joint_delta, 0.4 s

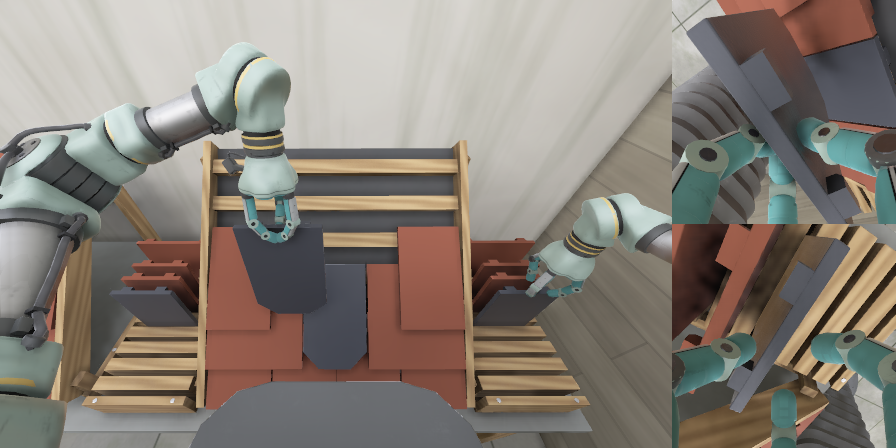R joints 71 72 -78 86 -126 100 -17, 456 -520 1009, 0 1 -100, -100 0 0, 42, tips 0 -29 147, 25 14 147, -25 14 147. L joints 97 27 -74 102 -124 142 25, 425 106 1230, -19 0 -98, 98 -1 -19, 4, tips 0 17 146, 4 -4 145, -6 -4 144. Torso joints 499. Base. Head 0 42. Camera 112 -3 1541, 74 0 -67, 0 -100 0

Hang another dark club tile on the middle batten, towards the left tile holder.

R500500498502496501502499t500500500i501500500m500500500 L495458502468500493520521t500473484i471519472m527517475 B500500500 E500500
